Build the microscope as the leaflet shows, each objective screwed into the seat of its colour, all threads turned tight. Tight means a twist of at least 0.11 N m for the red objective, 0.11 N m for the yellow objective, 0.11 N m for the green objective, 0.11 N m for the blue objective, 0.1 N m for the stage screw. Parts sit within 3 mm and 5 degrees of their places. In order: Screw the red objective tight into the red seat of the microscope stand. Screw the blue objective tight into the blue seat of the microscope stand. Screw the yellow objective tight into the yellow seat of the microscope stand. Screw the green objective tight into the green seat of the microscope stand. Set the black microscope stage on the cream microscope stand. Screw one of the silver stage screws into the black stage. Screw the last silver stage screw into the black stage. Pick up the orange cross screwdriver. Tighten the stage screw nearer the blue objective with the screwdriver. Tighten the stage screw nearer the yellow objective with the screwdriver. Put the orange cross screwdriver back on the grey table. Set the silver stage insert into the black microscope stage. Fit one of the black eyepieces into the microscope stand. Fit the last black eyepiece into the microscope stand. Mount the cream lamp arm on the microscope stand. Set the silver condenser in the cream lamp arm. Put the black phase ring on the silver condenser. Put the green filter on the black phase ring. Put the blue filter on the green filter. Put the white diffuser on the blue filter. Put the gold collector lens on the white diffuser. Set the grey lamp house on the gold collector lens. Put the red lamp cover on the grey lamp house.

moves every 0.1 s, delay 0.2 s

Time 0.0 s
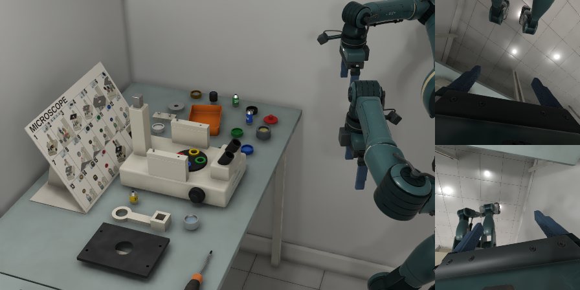C534 R594722639500600501497499600110e657678677 L582730546500600499503499400110e586684471

hold
B503500499
B509501495
B519502490
B529503485
B539504481
B546505477
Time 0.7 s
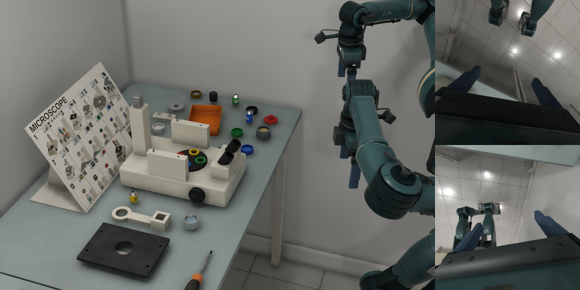C534 R591722640500600501499499600110e656678676 L577730547500600499501499400110e582684472

B554506473
B560506470
B564506468
B567506467
B570506465
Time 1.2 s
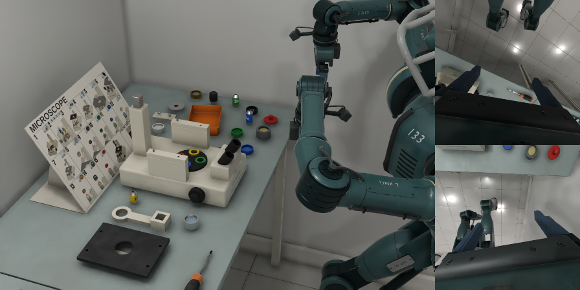C534 R572722644500600501508499600110e642678674 L550730553500600499491499400110e550684478

B570506465
B569506465
B568506466
B563506468
B558506471
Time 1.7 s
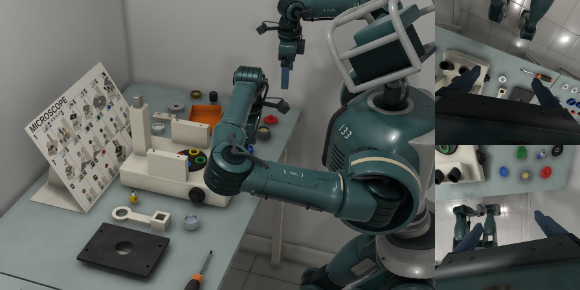C534 R549722653500600501521499598110e621678674 L515730566500600499478499402110e505684490

B552505473
B545505477
B537504481
B528503486
B519502491
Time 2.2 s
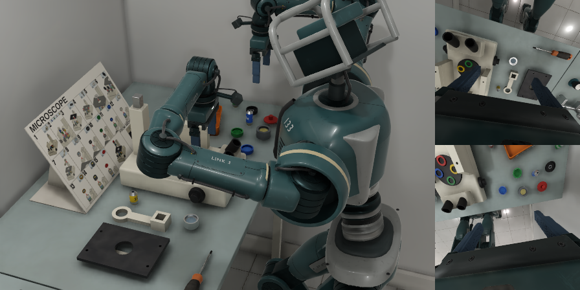C534 R531722662501600500531499595110e605678675 L489730578500600499469499405110e471684505

B509501496
hold
hold
hold
hold
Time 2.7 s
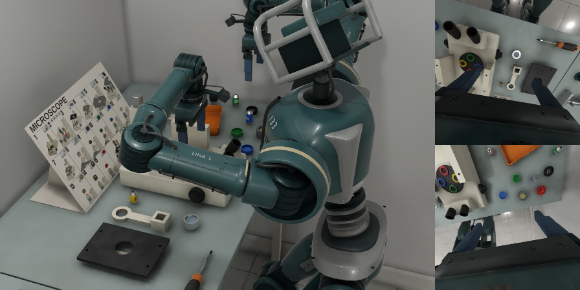C534 R527722664501600501533499594110e600678676 L483730582500600499467499406110e461684510

hold
R499503501500502500500
R494512503499508500500
R489526507499518500500e494493500
R485540510499527500500e490488499
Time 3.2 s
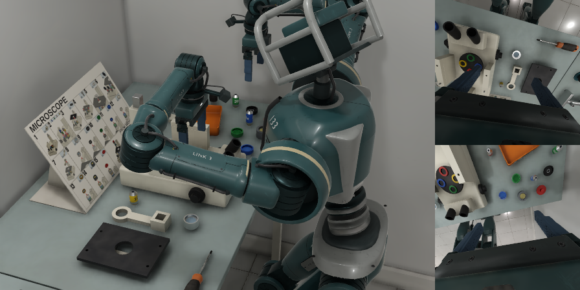C534 R527723664500600501535499594110e600678676 L483730582500600499467499406110e461684510

R487549513500532500500e487488499
R490552514500533500500e486490500
R495545513501528501500e487492500
R499534510501521501500e491494500
R500518505501511501500
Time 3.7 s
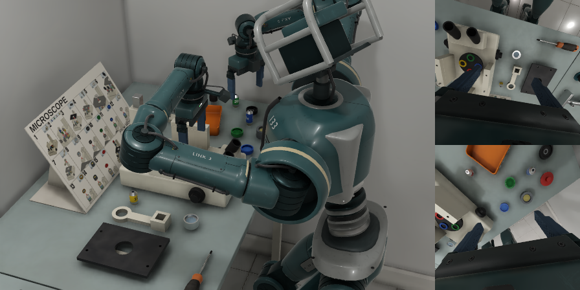C534 R521746670501600499576500565110e594673676 L483730582500600499467499406110e461685510

R500506502
hold
R500499500500500500500
R500500500
R496499500500500500460
R488495501500499500460
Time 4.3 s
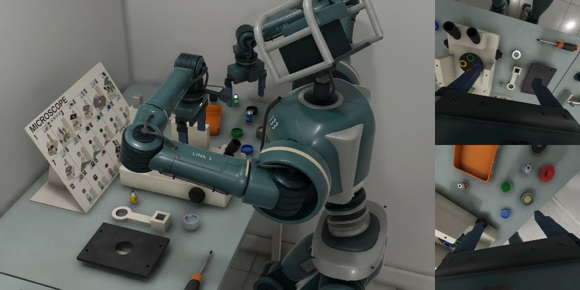C534 R521752672500600500585500553110e592672676 L483730582500600499467499406110e461684510

R477497501500497500460
R465505502500495500460
R457514502500493500460
R454520502499492500468
R454523502499492500500
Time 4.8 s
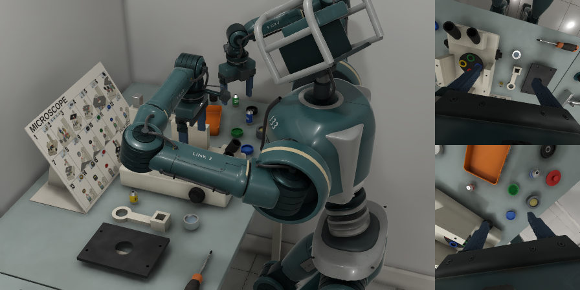C534 R512752672500600500583500556078e582671678 L483730582500600499467499406110e461684510

R454526502500491501500
R456528502500491501500
R460530502500493501500
R468527502500495501500
R480522501500496501500
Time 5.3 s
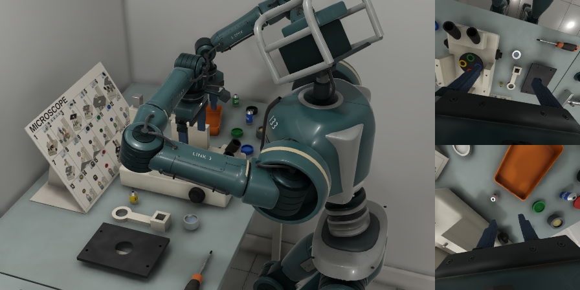C534 R489765674501600500573499568046e553673676 L483730582500600499467499406110e461684510

R490515501
R496507501
hold
hold
hold
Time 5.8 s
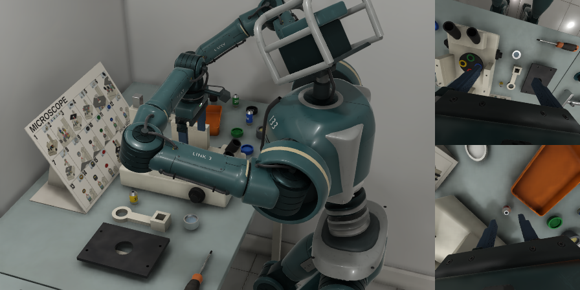C534 R479775674501600500569500572046e541679674 L483730582500600499467499406110e461684510

hold
hold
R500512500
R499525499501500501500
R499532500
R500531500
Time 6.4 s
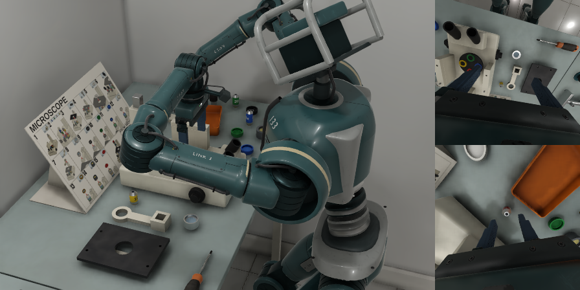C534 R479778674500600500569500572046e541680674 L483730582500600499467499406110e461684510

R500525499e485507494
R499515499e485499491
R499506500e491497494
hold
hold
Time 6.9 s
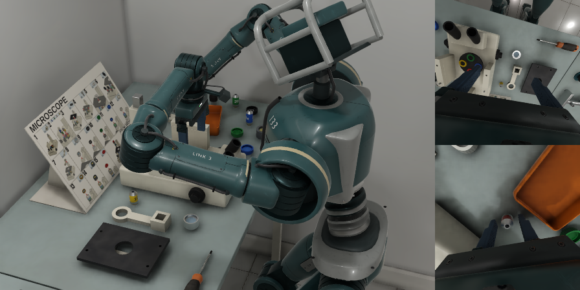C534 R478790674500600501569500572046e534684672 L483730582500600499467499406110e461684510

hold
R500500500500500500460
R500500500500500500460
R500500500500500500460
R500500500500500500464
hold
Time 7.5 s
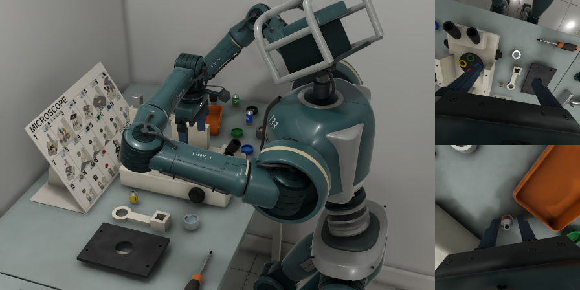C534 R479791674500600501569500572037e533684672 L483730582500600499467499406110e461684510

hold
hold
hold
R500486499500499500500
R500470499500497500500
R499455497500494500500
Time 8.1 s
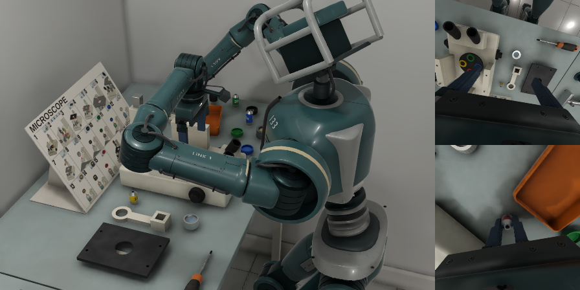C534 R479790674500600501569500573023e533684672 L483730582500600499467499406110e461684510

R499449494500492499500
R498445489500490499500e520480501
R498447483500489499500e518483500
R496452475500488500500e511483496
R494459466500487500500e505488496
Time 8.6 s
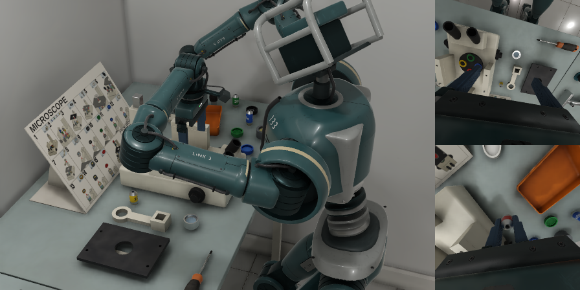C534 R478765670500600501558499581023e541673672 L483730582500600499467499406110e461684510

R493472456500487499500e496493494
R492486451500488499500e488499494
R491500447500488500500e480501490
R490511447500488500500e474503487
R491521451499490500500e471511488
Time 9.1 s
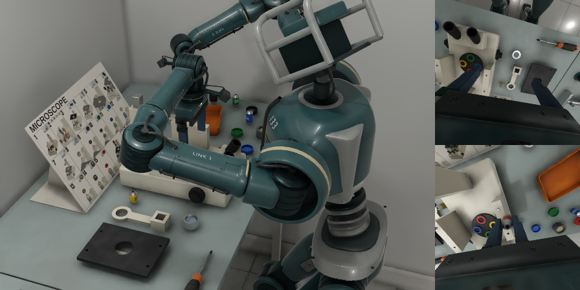C534 R474750649500600501539498592023e542668669 L483730582500600499467499406110e461684510

R493526458499492500500e474524496
R496526471499494500500e481530502
R497520484e488524503
R499511494500499500500e495514503
hold
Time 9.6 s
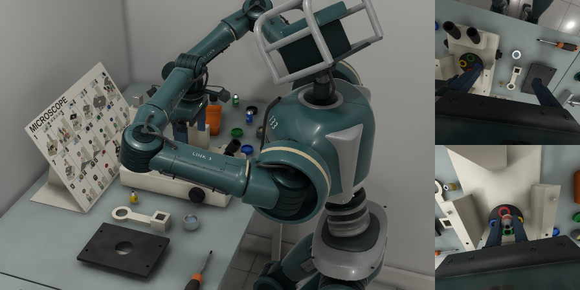C534 R471761628501600501524499597023e529676665 L483730582500600499467499406110e461684510

R500500500
hold
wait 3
R500504500500500501500
R500507500
R501506500
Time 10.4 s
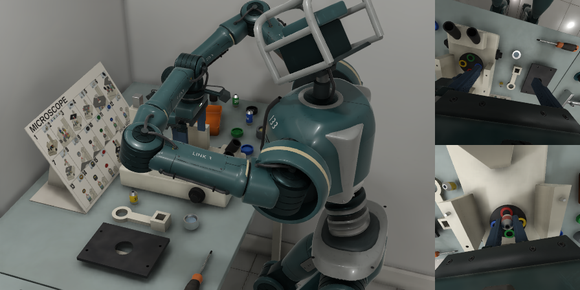C534 R471763627501600501523499597023e527679666 L483730582500600499467499406110e461684510

hold
hold
hold
R501503500
R501505501
R501504501
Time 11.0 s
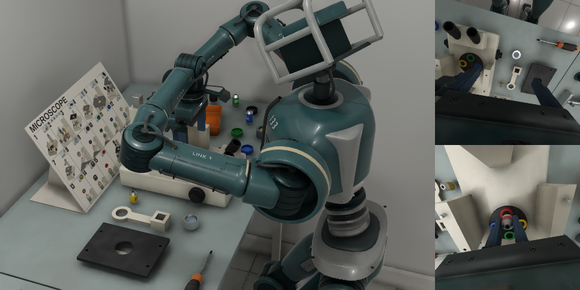C534 R471765627500600501523499597023e527680666 L483730582500600499467499406110e461684510

R500501500
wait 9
R500501500
R501502501
R501503501
hold
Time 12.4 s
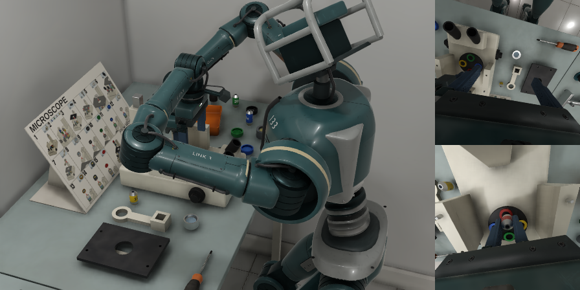C534 R471767627500600501523499597023e527681666 L483730582500600499467499406110e461684510

R500501500
hold
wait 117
R499499499e501502500 L500499500e501502500
Re503505500 Le502505500
Re504507500 Le502507501
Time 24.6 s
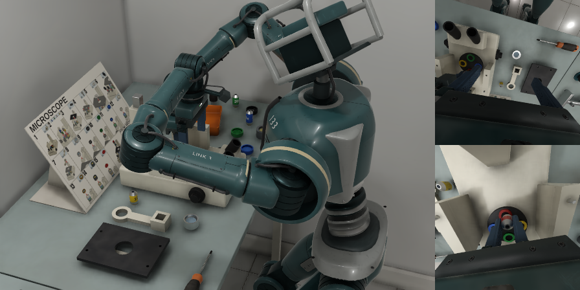C534 R471768627500600501523499597023e527681666 L483730582500600499467499406110e461684510

Re505509501 Le502508501
Re506510501 Le503508501
Re506510501 Le503509501
R501500500e505509500 Le503509501
Re504508500 L501500500e503507501
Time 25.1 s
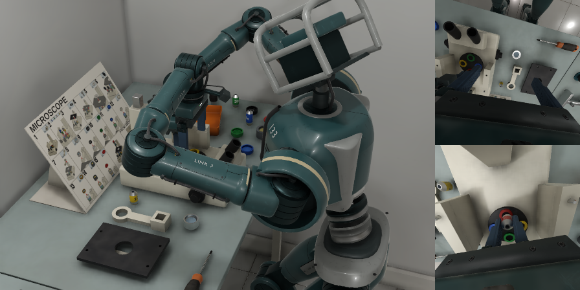C534 R471767627500600501523499597023e529685666 L483730582500600499467499406110e462688510

R500500500 Le502506501
hold
hold
hold
hold
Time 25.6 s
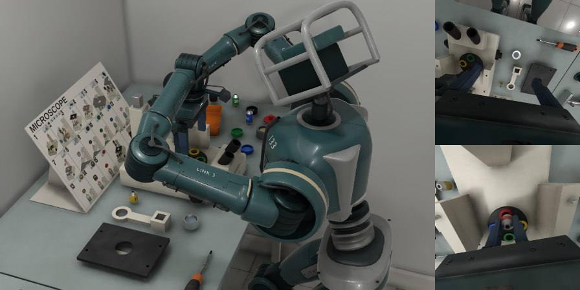C534 R471767627500600501523499597023e530689666 L483730582500600499467499406110e463692511

R499503499
R497505498
R498506498
R499506499
R500505500
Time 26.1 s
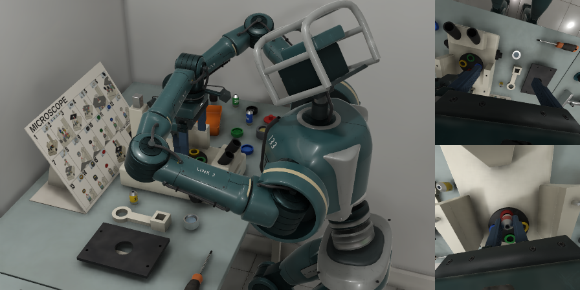C534 R470769627500600501523499597023e530689666 L483730582500600499467499406110e463691511

R500505500
hold
R500502500500500499500
hold
hold
